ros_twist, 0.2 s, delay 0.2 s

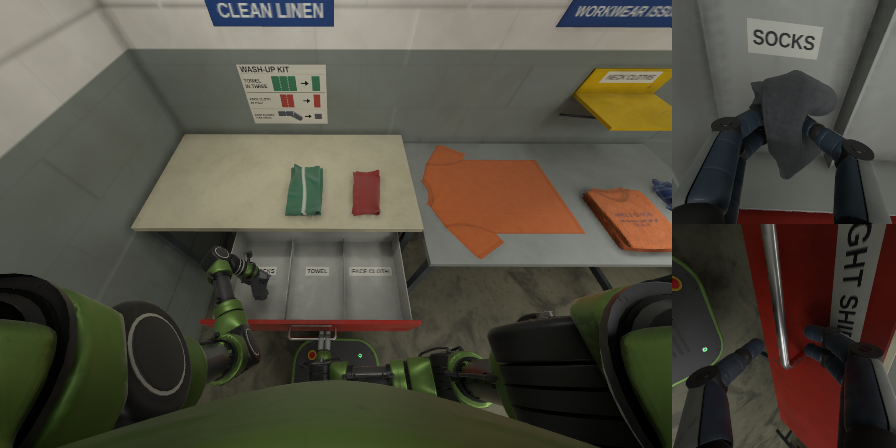R 182 43 748, 71 1 -70, 70 -1 71, 44, tips 0 -31 145, 12 30 147, -12 30 147. L 408 348 761, 0 0 -100, 1 -100 0, 11, tips 0 21 144, 12 -8 145, -12 -6 145. Base. Camera 101 2 1707, 54 0 -84, 1 -100 0

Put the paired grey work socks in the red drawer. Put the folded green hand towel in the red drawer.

right_twist: {linear: {x: 0.012, y: -0.108, z: 0.167}, angular: {x: 0.30, y: 0.41, z: -0.41}}
right_gripper: {position: 0.045}
right_thumb: {thumb_x: 0.000, thumb_y: 0.000, thumb_z: 0.000}
right_index: {index_x: 0.000, index_y: 0.000, index_z: 0.000}
right_middle: {middle_x: 0.000, middle_y: 0.000, middle_z: 0.000}
left_twist: {linear: {x: 0.001, y: -0.003, z: -0.106}, angular: {x: 0.00, y: 0.00, z: 0.00}}
left_gripper: {position: 0.000}
left_thumb: {thumb_x: 0.000, thumb_y: 0.000, thumb_z: 0.000}
left_index: {index_x: 0.000, index_y: 0.000, index_z: 0.000}
left_middle: {middle_x: 0.000, middle_y: 0.000, middle_z: 0.000}
cmd_vel: {linear: {x: 0.000, y: 0.000}, angular: {z: 0.00}}
